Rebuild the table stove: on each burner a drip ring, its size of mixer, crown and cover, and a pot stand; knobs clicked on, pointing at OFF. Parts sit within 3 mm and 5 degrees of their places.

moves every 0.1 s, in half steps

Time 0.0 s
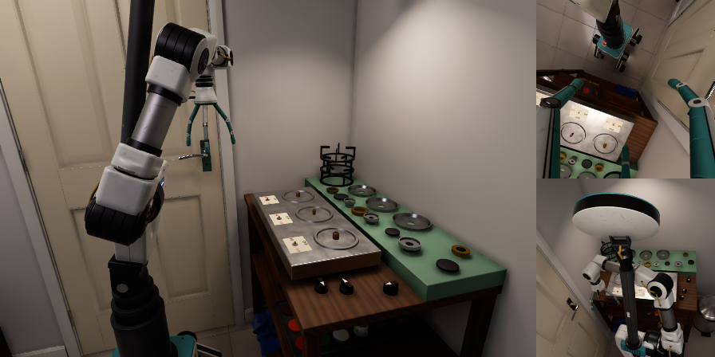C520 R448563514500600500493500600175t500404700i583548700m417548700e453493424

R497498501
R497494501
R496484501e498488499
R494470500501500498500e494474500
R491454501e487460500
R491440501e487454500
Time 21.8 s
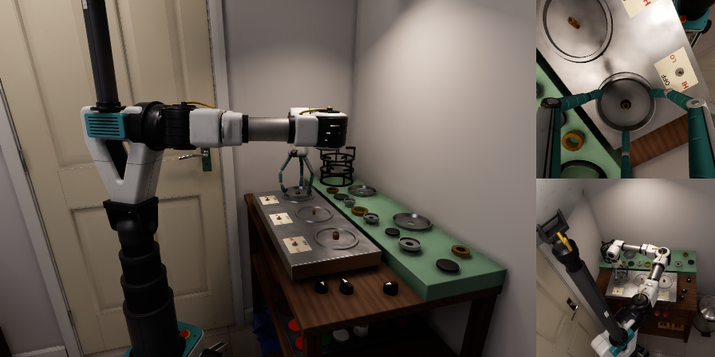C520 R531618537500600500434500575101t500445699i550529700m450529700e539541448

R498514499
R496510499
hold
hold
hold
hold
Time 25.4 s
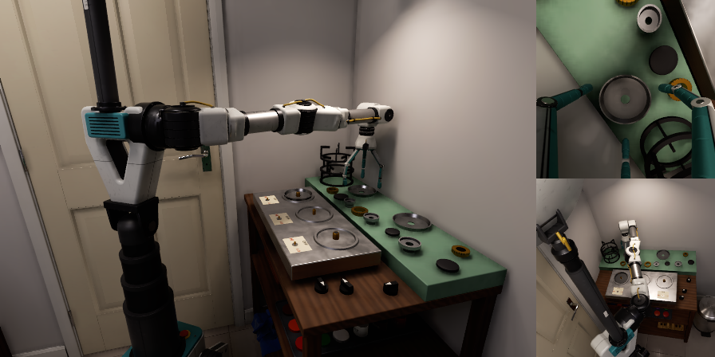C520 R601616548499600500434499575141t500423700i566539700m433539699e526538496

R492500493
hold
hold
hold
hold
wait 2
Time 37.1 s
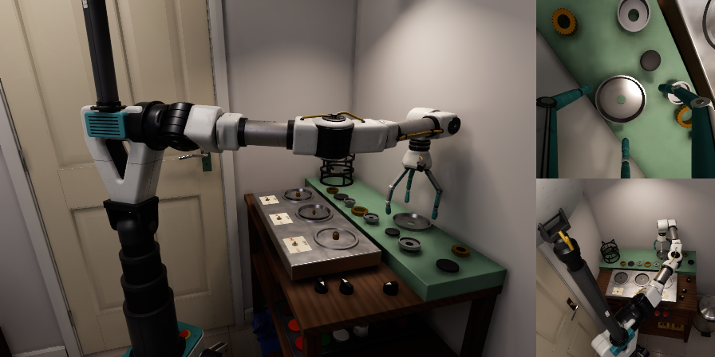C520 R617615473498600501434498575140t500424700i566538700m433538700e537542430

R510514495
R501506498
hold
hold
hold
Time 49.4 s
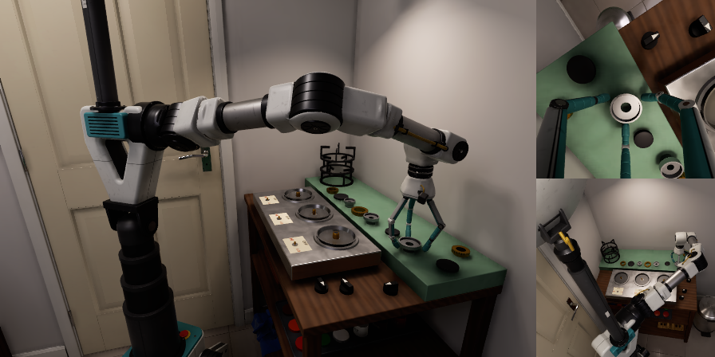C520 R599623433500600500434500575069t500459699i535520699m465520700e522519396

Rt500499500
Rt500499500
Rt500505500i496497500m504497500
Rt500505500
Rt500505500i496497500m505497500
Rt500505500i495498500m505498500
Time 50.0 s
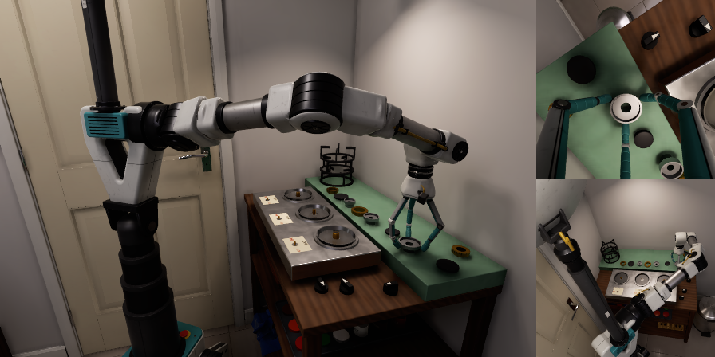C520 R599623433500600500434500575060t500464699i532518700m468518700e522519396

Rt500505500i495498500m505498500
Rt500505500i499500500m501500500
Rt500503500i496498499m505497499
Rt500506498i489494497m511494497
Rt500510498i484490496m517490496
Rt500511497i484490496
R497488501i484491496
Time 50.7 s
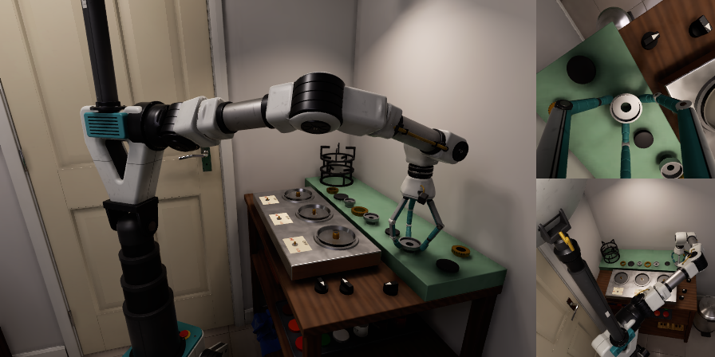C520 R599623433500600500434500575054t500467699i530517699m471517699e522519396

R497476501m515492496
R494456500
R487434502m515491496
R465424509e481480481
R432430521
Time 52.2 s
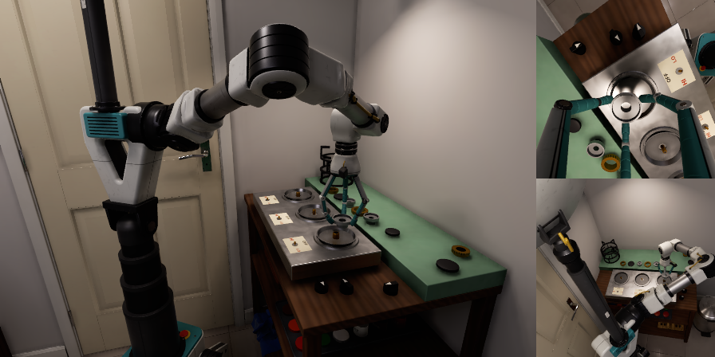C520 R554609448501600500434500575054t500467699i530517699m471517699e503501382

R475526506
hold
hold
hold
hold
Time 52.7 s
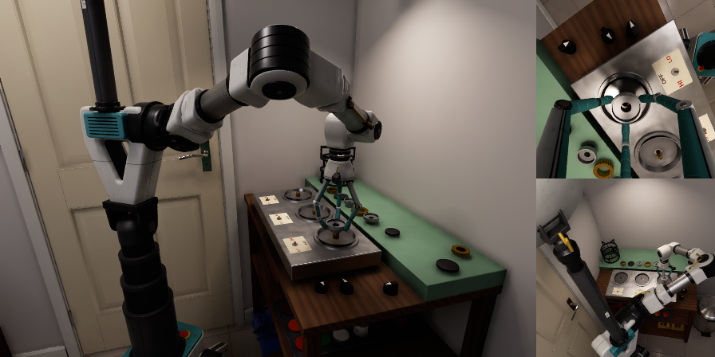C520 R550613449500600500434500575054t500467699i530517699m471517699e503501382

R499500502
R499504502
R500516500
R498526499
R498528499
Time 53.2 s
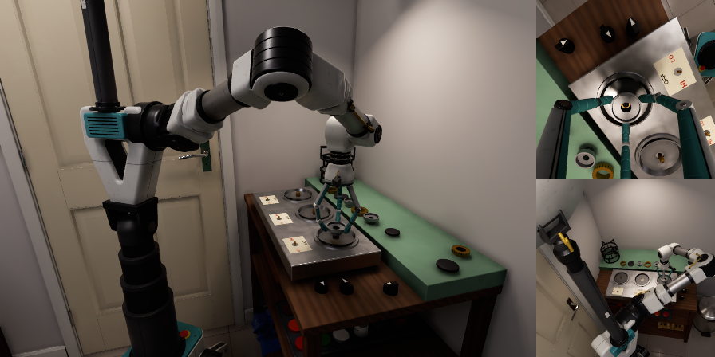C520 R550617449500600500434499575054t500467699i530517699m471517699e504502383

R497524501
hold
R497506501
Rm516492496
hold
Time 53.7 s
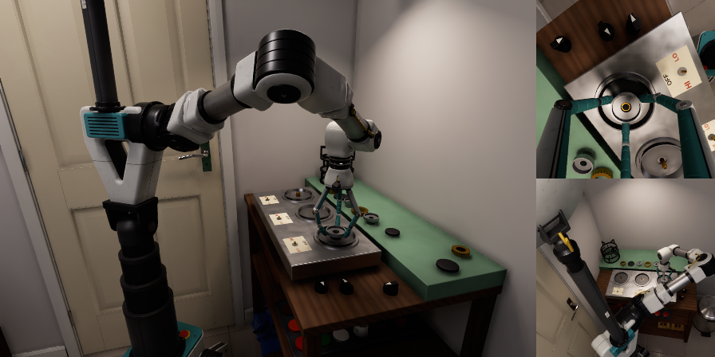C520 R550619449500600500434500575054t500467699i530517699m471517699e506503384

hold
R498496499t500508498i488493497m512494497
R498494499t500503499i496498499m504498499
R498492499t500499500i501500500m499500500
R497488501t500499500i501501500m499500500
R499478502t500498500i501501500m499501500
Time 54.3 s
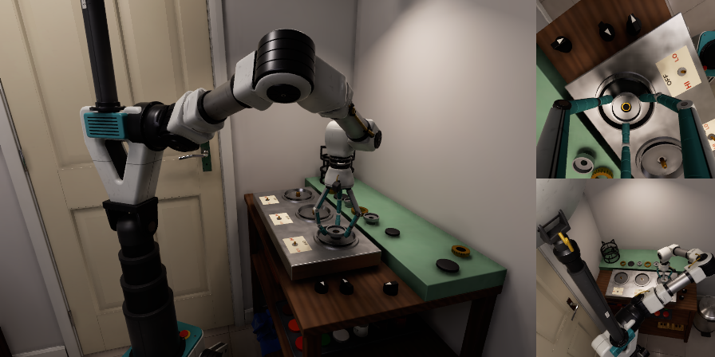C520 R550619449500600500434500575058t500466699i532518699m470518700e505503383

R502466505t500498500i502501500m498501500
R518454517t500495500i504502500m495503500
R535448529t500492501i506503500m493504500e521514513
R560458548t500493501m494503500
R578474563
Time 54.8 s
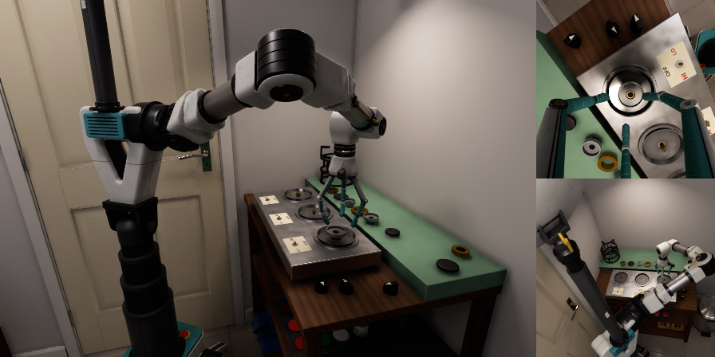C520 R555611453500600500434500575073t500457699i538521699m463522700e507503385

R588488570i501501500
R592494576t500499500
R592496576
R590498575
R584504569
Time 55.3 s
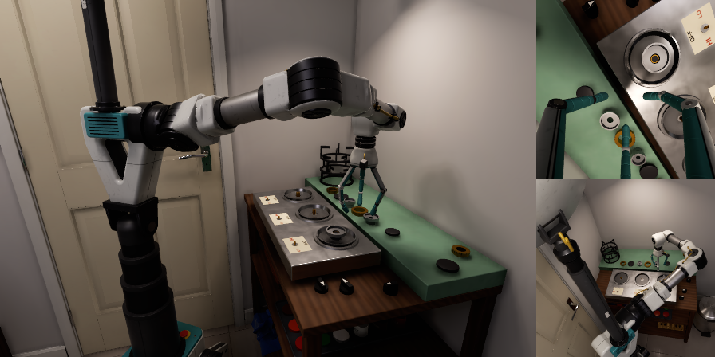C520 R574609468499600500434499575076t500456700i538522699m462522699e522513399

R574512561
R557522545
R536528529
R518524515
R504514506
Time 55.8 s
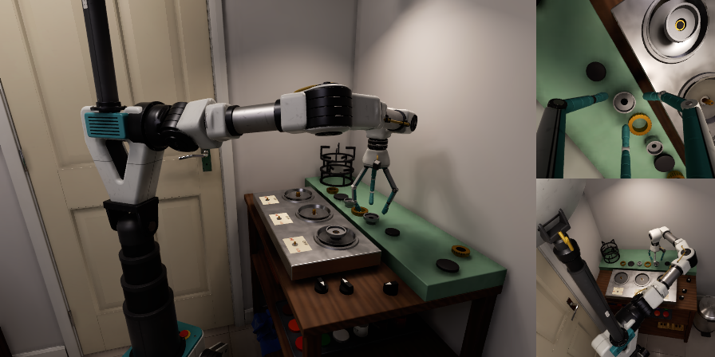C520 R586614477499600500434499575076t500456700i538522699m462522699e530524409

R499504502
hold
hold
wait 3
R497496497
hold
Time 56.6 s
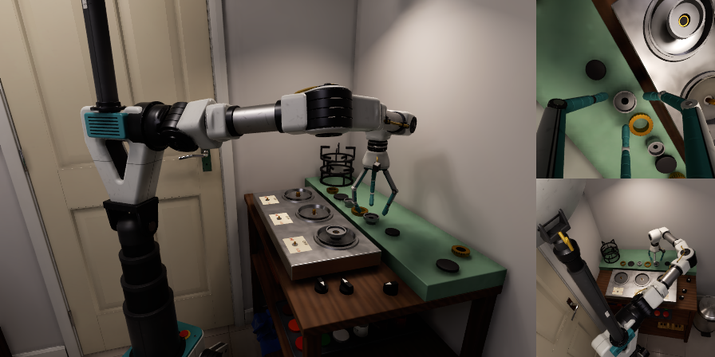C520 R587615478500600500434500575076t500456700i538522699m462522699e530525409

hold
hold
R499516497t500503500i498499500m502498500
R499534496t500505500i496498500m504497500
R497542497t500505500i496498500
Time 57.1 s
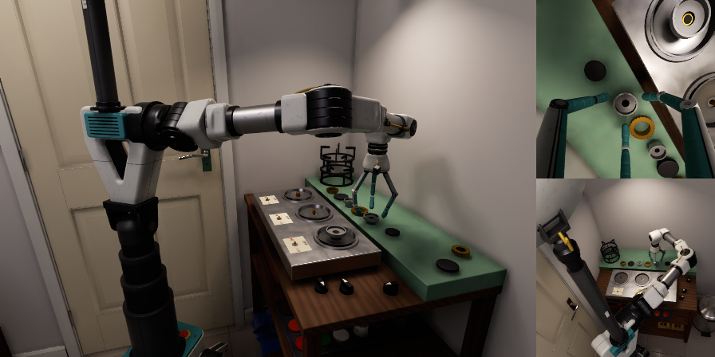C520 R587619477500600500434500575069t500460700i536521699m465520700e530525410

R496536499t500502500m503499500
R496522499t500507499i492495499m509495499
Rt500502500i498499500m502499500
Rt500499500i501500500m498501500
hold
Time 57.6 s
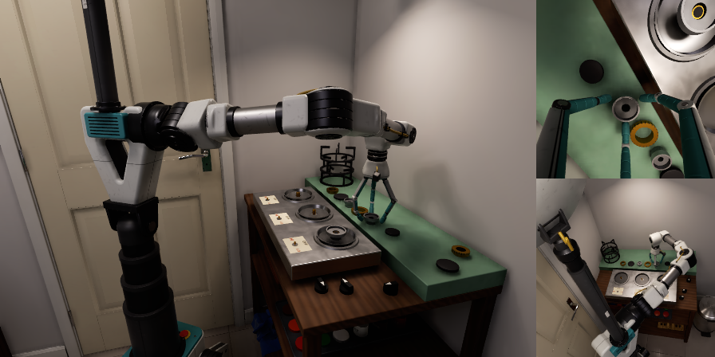C520 R587623477500600500434500575062t500462699i532519699m468519699e530526410

Rm498501500
hold
Rt500505500i496498500m504498500
hold
Rt500505500i496498500m504498500
Rt500505500i496498500m504498500
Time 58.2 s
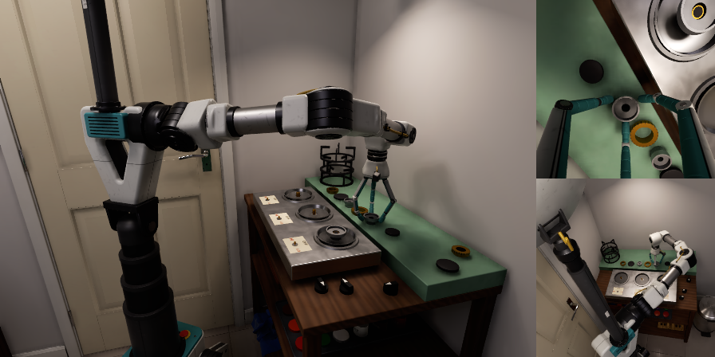C520 R587623477500600500434500575053t500468699i529517699m471517699e530526410

Rt500505500i496498500m504498500
Rt500505500i496498500m504497500
Rt500501500i499500500m501499500
Rt500505499i494496499m507496499
Rt500509498i488493497m513492497
Rt500512497i485491496m516491496
R498490499m515491496
R498476499
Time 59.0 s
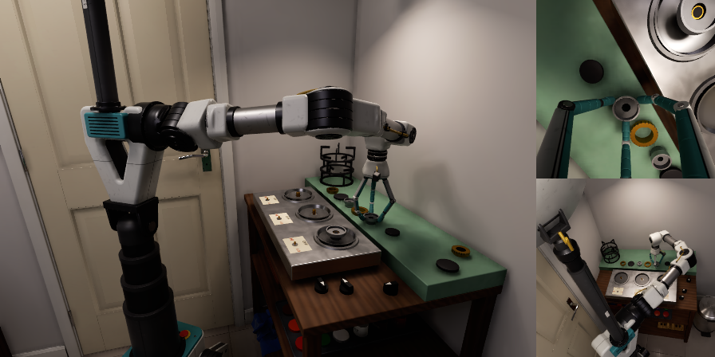C520 R587622477500600500434500575047t500472699i526515699m474516700e530526410

R496454501
R492432504e496500492
R479420518
R459418539
R436434563
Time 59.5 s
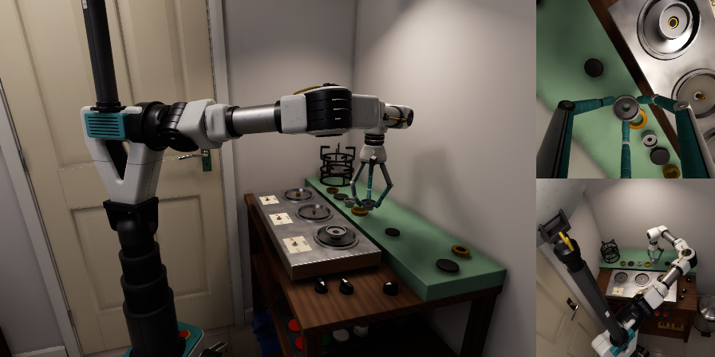C520 R584610480500600501434499575047t500472699i526515699m474516700e530525409

R419458582
R409480592
R406492595
R406496597
R406496597
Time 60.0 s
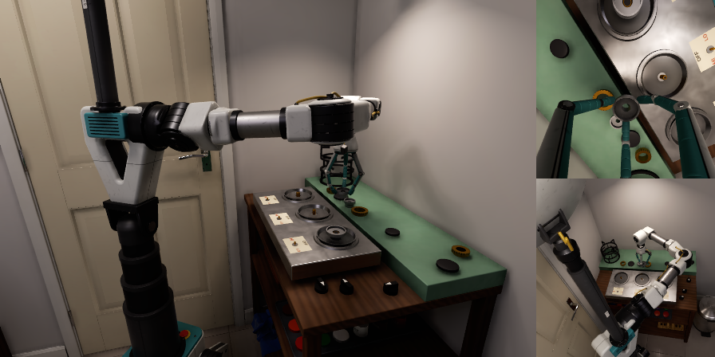C520 R565606500500600500434500575047t500472699i526515699m474516700e533530415

R406496597
R406496597
R406496597
R406496597
R406496597
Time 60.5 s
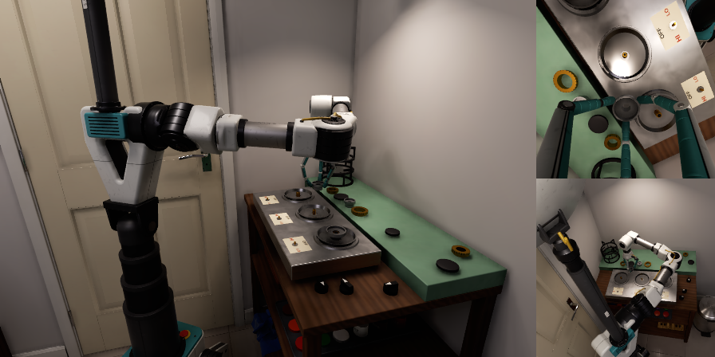C520 R546606520500600500434500575047t500472699i526515699m474516700e537544430

R406498597e506552599
R413508589i486490496e501548589
R427524572e498538573
R447536550
R469538528
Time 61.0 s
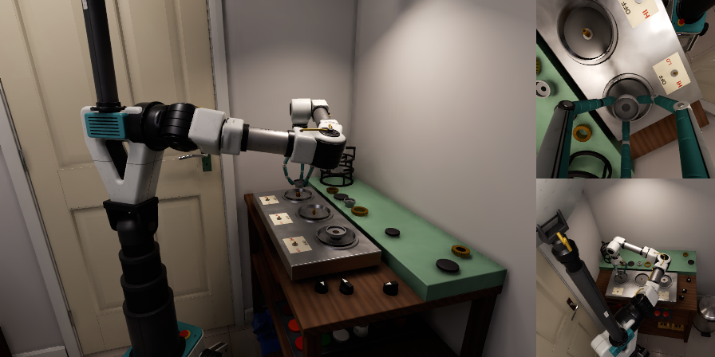C520 R531610536500600500434500575047t500472699i526515699m474516700e537554448

R485528512
R493516502
hold
hold
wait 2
R499500497
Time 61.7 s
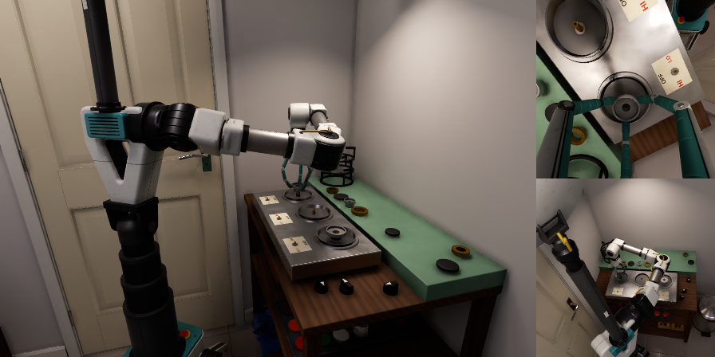C520 R530613537500600500434500575047t500472699i526515699m474516700e537556449

R499504496
R499516496
R499526497
R499528497
R498524499
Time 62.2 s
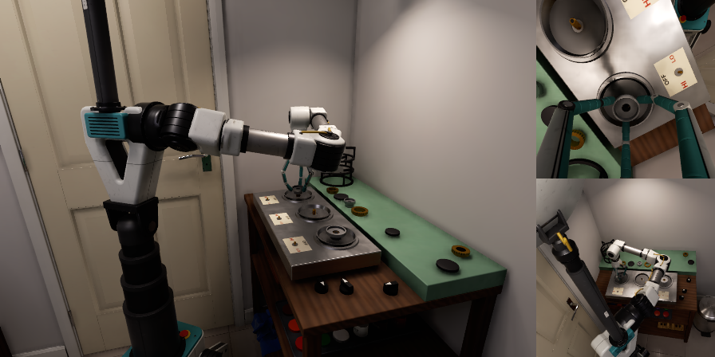C520 R531617537500600500434500575047t500472699i526515699m474516700e537556448

R496514499
hold
hold
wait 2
Rt500508498i489493497m511493497
R497494497t500503499i496498499m504498499
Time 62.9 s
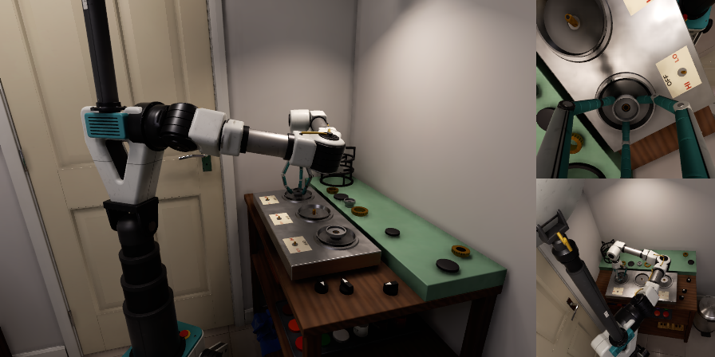C520 R531619537500600500434500575047t500471699i526515699m474516700e537557448

R497492497t500499500i501500500m499500500
R499488497t500499500i501501500m499500500
R501476498t500498500i502501500m499501500
R506462496t500498500i502501500m499501500
R526452486t500494500i505502500m496502500
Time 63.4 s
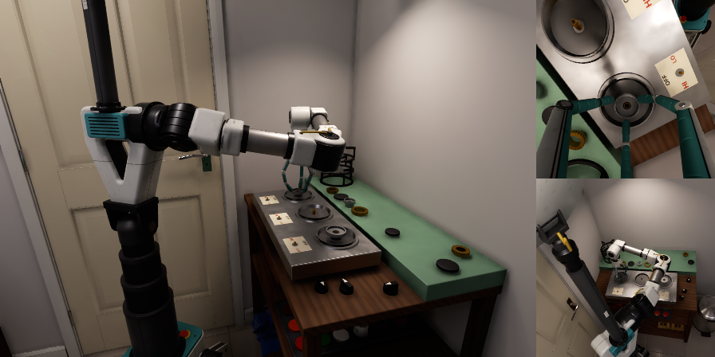C520 R531616536500600500434500575052t500469699i528517699m471517700e537556448

R549448474t500491500i507504500m493503500
R577460459i505503500
R598474447
R613488441
R619494437
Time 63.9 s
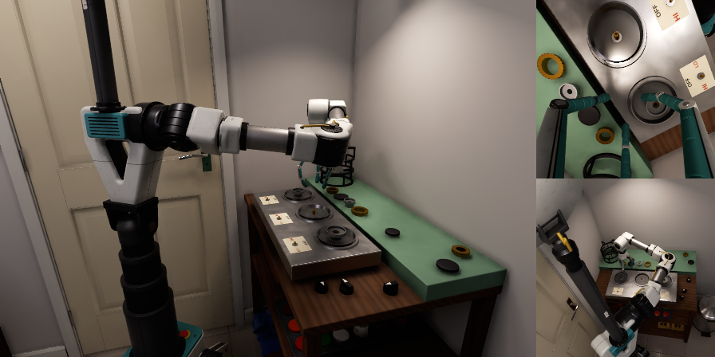C520 R550610527499600500434499575068t500460699i535520699m465520700e538550440

R621496438
R618498439
R610504443
R598510449
R575520460
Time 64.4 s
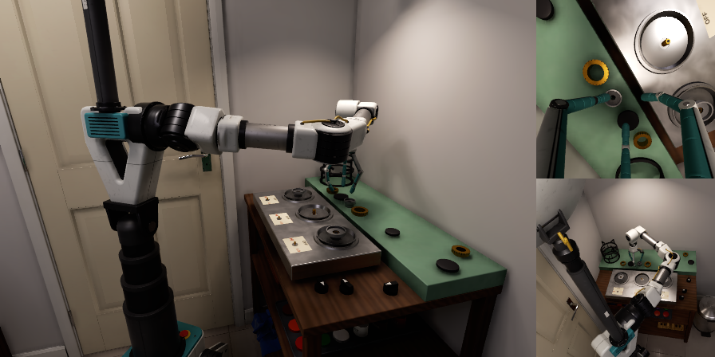C520 R573611516499600500434499575068t500460699i535520699m465520700e537546434

R550528473
R524524485
R509516492
hold
hold
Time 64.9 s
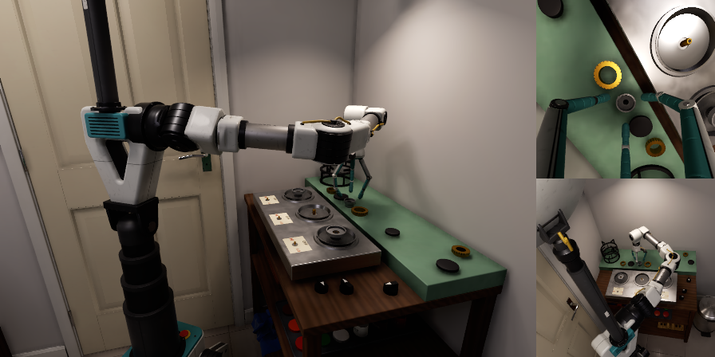C520 R578615513500600500434499575068t500460699i535520699m465520700e537547433

hold
R496516499t500502500i498499500m503498499
R498534499t500505500i496498500m505497499
R496542499i496498500m504497500
R498536499t500501500m502499500
R496522499t500505499i492495499m507496499
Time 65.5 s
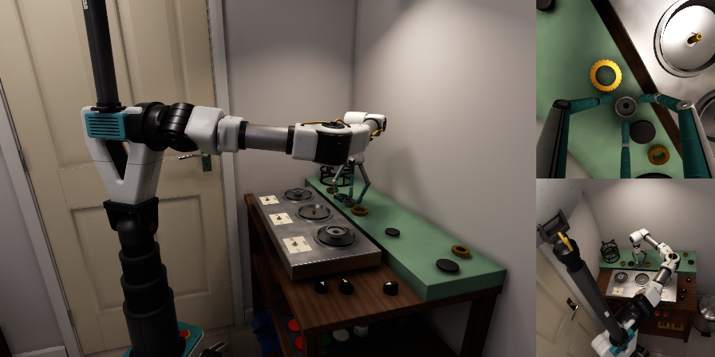C520 R578621513500600500434500575058t500464699i531518699m469517699e537548433

Rt500501500i498499500m502499500
Rt500506500i493496499m507496499
Rt500499501i503502501m497502501
hold
hold
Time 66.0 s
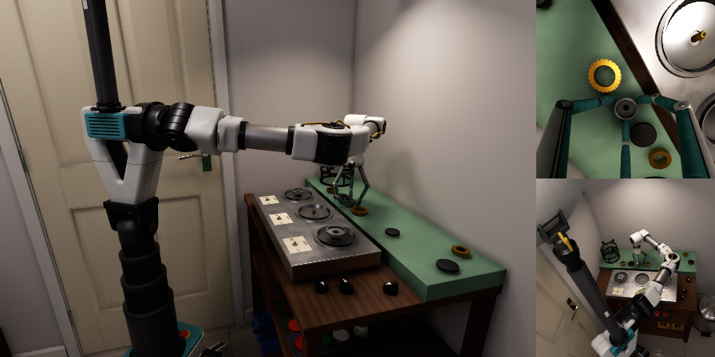C520 R578623513500600500434500575050t500468699i527516699m473516699e537548433

Rt500505500i495497500m504498500
Ri495497500
Rt500505500i495497500
Rt500505500i495497500m504497500
Rt500505500i495497500m504497500
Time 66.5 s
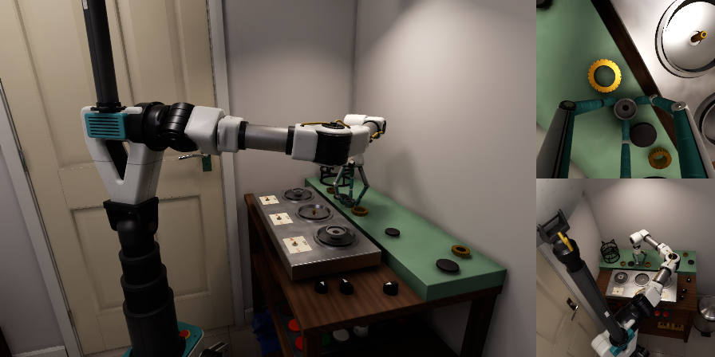C520 R578623513500600500434500575043t500472700i524514700m475514700e537548433

Rt500501500i498499500m501500500
Rt500505498i493496497m507497498
Rt500509497i487493495m513493496
Rt500512497i484491495m516491495
hold
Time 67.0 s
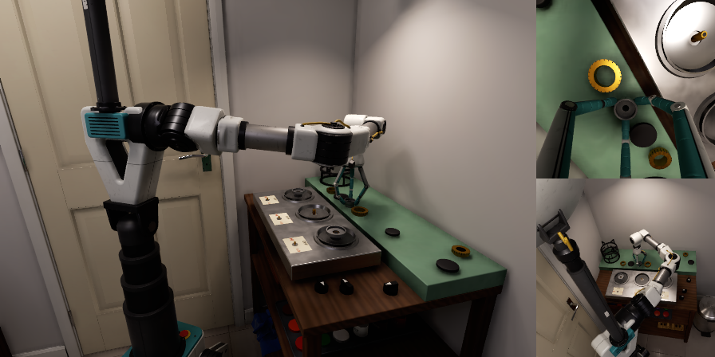C520 R578623513500600500434500575039t500475699i522513699m476514699e537548433

R496488499
R496478499
R496458499
R494438498
R482424492
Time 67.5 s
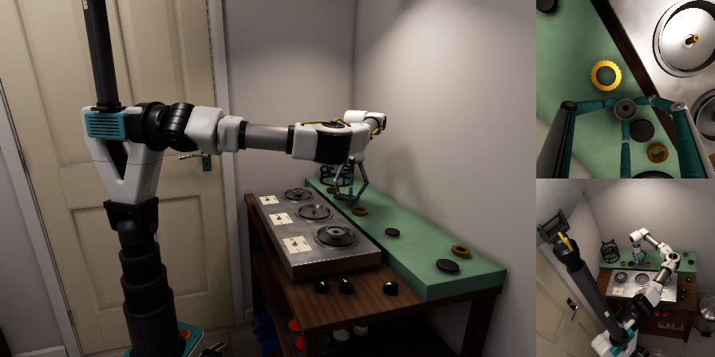C520 R578618513500600500434500575038t500476699i522513699m476513699e537547433

R458418479
R432430464
R409452452
R396476445
R388490443
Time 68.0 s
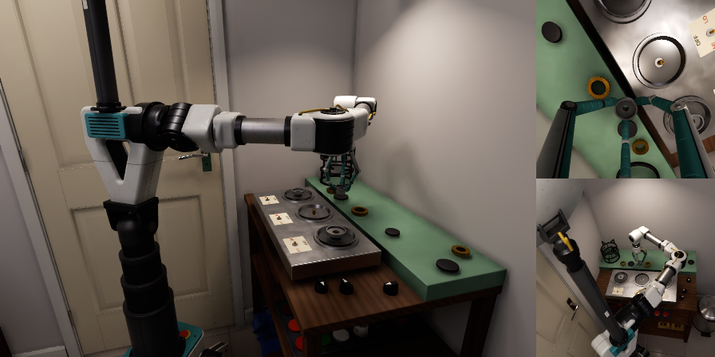C520 R565606506501600500434500575038t500476699i522513699m476513699e535537421

R388496443
R388500443m517492495
R397512448
R417528459e476460458
R442538472
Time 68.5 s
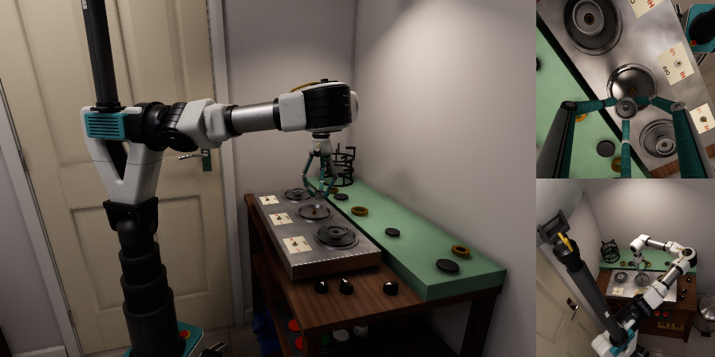C520 R544608495501600500434500575038t500476699i522513700m477514699e529522408

R467538485
R484528492
hold
R496504499
Ri483492495
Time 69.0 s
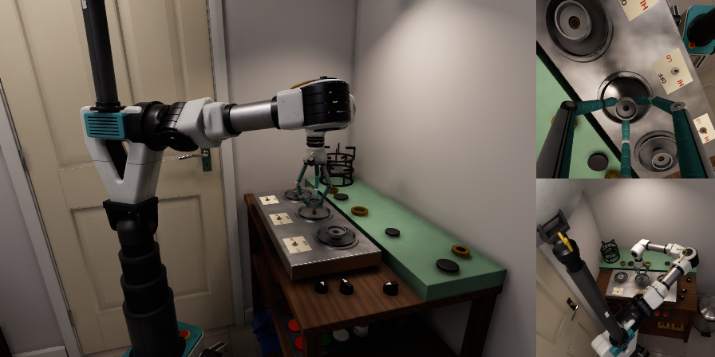C520 R540614493500600500434500575038t500476699i522513700m477514699e528521407

hold
hold
R497500497
R498504495
R496514494
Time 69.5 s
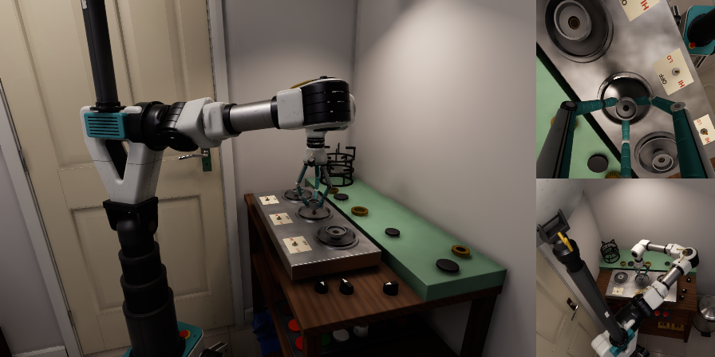C520 R540614493500600500434500575038t500476699i522513700m477514699e528521406

R497524497
R496526499
R498522499
R496512499
Rt500508498i486493496m514493496
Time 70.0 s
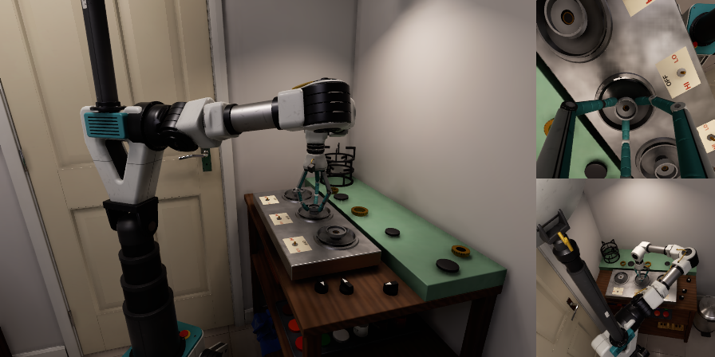C520 R540619493500600500434500575038t500476699i522513700m477514699e528522407

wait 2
Rt500504499i491496498m509496498
R496494499t500501499i497498499m503499499
R496492499t500499500i501500500m499500500
R498488499t500499500i501501500m499500500
R500476500t500499500i502501500m499501500
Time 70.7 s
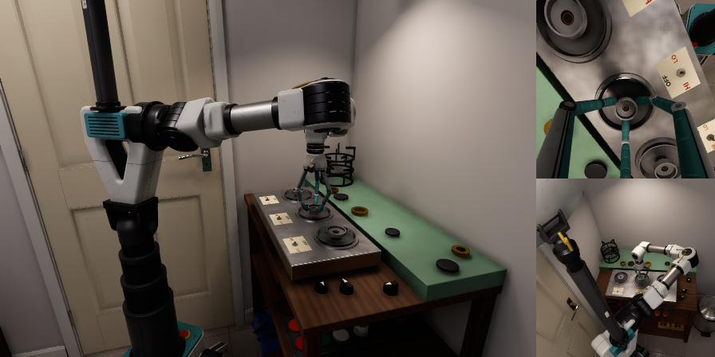C520 R540619492500600500434500575042t500474699i523514700m475515700e528522407

R508462501t500498500i502501500m499501500
R531450502t500494500i505503500m496503500
R560448504t500489501i509505500m491505500
R595460507t500485501i513507500m487507500
R619476509t500485500i513507500m488507500
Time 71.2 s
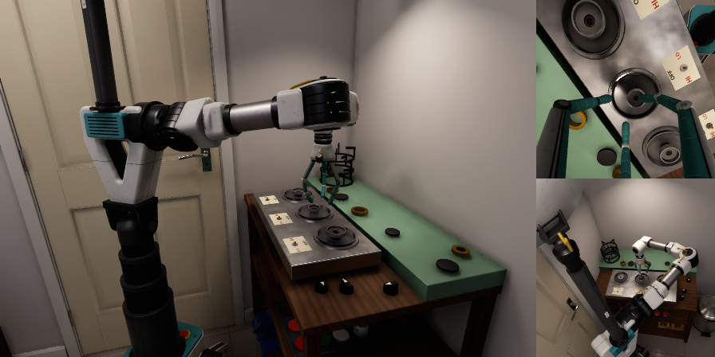C520 R549610493500600500434499575066t500461700i533520700m465520700e529522407

R634490510m493504500
R637498509
R628510508
R612520507
R579534504
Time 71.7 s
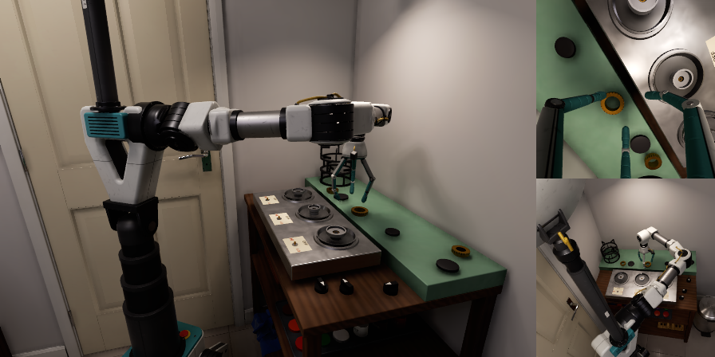C520 R576611495499600500434499575083t500452699i542524700m458524700e533532416

R548540502
R521534501
R506520500
hold
hold
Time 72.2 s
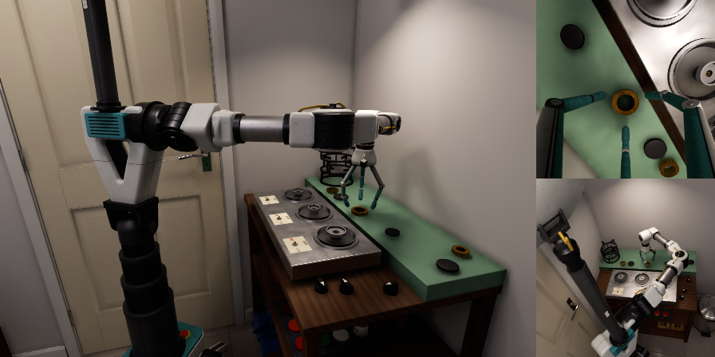C520 R583617496499600500434499575083t500452699i542524700m458524700e535536420

hold
R496516499t500503500i498498500m502499500
R497534501t500505500i496497500m504497500
R497542501t500505500i496497500m504497500
R498536499t500503500i496498499m504498499
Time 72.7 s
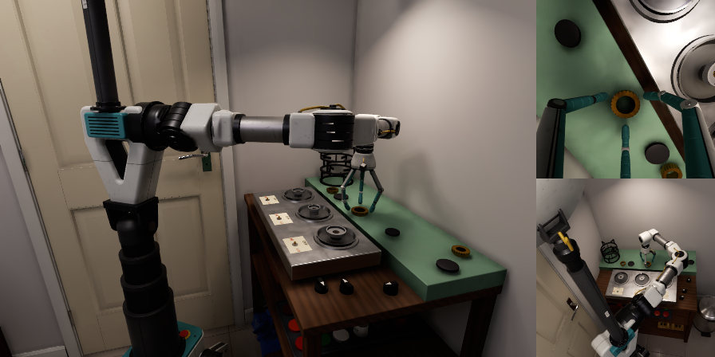C520 R583622496500600500434500575075t500456699i538522700m462522700e535537420

R496522499t500508499i490495498m510495498
Rt500501500i499500500m501500500
hold
Rt500496501
Ri502501500m498501500
